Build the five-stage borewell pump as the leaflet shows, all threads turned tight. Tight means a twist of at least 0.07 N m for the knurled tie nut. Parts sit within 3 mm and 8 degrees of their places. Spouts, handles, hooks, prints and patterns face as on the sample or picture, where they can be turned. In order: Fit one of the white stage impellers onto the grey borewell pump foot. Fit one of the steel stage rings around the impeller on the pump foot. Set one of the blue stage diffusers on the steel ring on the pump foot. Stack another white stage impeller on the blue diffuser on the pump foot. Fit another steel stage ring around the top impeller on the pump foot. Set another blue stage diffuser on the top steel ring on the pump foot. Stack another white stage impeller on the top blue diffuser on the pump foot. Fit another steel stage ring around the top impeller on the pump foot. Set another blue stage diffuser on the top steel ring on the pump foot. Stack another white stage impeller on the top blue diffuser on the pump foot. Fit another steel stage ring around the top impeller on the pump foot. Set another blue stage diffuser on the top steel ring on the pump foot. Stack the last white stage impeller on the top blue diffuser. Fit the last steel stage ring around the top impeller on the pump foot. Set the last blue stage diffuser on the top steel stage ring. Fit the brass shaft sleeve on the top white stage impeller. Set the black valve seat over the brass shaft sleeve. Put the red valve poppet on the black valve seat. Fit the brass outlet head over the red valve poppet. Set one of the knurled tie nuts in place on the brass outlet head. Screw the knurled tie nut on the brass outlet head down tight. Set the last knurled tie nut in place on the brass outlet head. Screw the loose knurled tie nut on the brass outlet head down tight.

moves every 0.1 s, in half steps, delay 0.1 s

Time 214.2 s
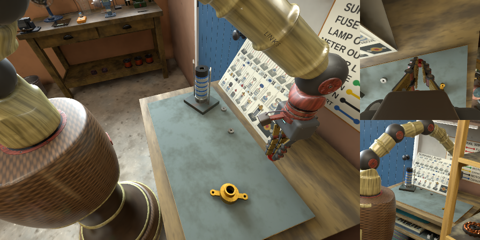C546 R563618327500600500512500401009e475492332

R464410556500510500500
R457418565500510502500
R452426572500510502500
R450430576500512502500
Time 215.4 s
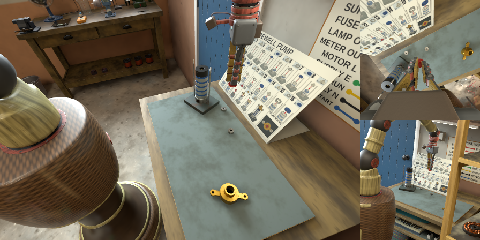C546 R535579374501600500488500401009e445459352

R441470594500512502500
R441476594502510502500
R442486589502510502500
R446494585502508502500
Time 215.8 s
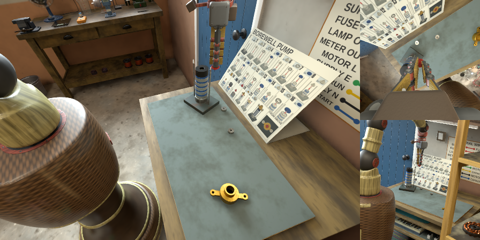C546 R524575391501600499482500402009e437454359

R454510571502508502500
R467524551
R480528529500504500500
R492524511
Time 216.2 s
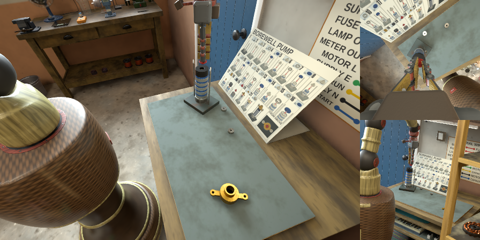C546 R515577407500600500477500403009e433454365

R498514500
R499506496
R500498498502500500500
hold
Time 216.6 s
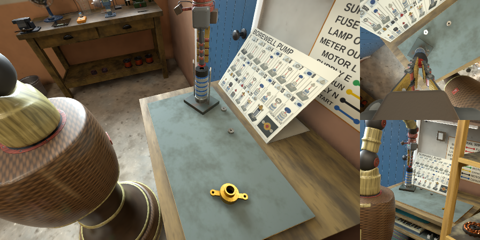C546 R514581408500600499476499403009e434455366

hold
R498498498
hold
R499500496
hold
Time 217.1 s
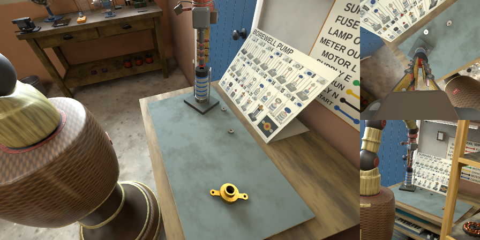C546 R514581408500600500476500403009e434455366

hold
hold
R497504496
R497512496
R497516496
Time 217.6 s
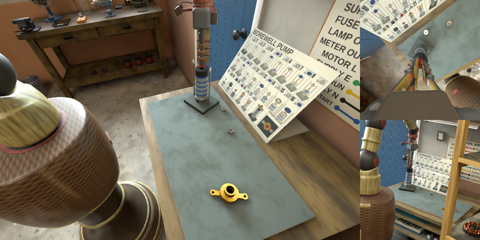C546 R514581408500600500476500403009e434456366

R498512498
hold
R498500498
hold
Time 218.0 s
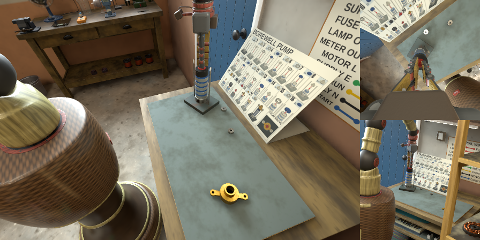C546 R514584408500600500476500403009e435456367

hold
R498500498500500500513
hold
hold
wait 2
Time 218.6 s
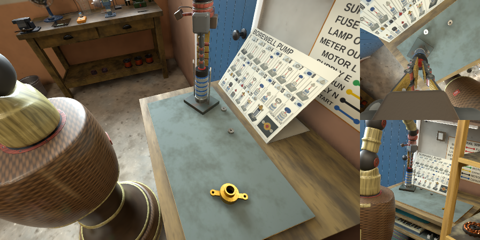C546 R514584408500600500476500403010e435457367

R500496498
hold
hold
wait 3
R498482498500500500523
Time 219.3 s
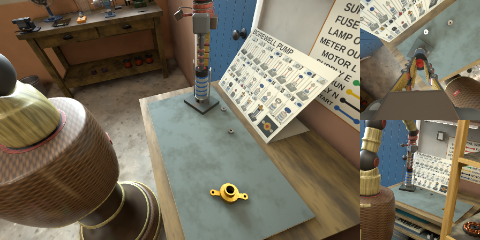C546 R514585408500600500476500403022e435457367

R499466494
R501454478500496500500
R500454456500492500500
R505464424500488500500
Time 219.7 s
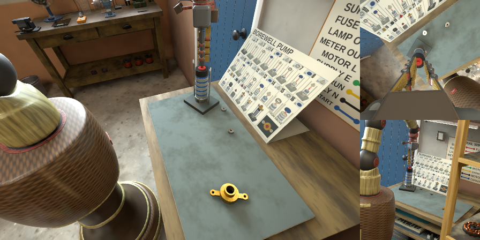C546 R514578405500600500477500403022e433454365

R510478400500484500500
R511496385500482502500
R511508383500480500500
R511516385498480500500
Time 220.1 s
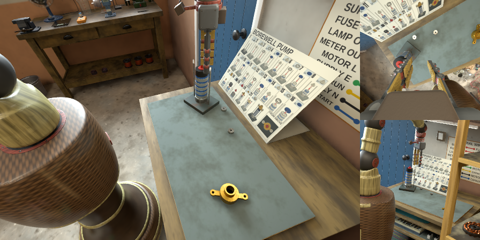C546 R516575384500600501489501401045e431451356

R508520386498480500500
R508524388498480498500
R508528388498478498500
R508530390498478500500
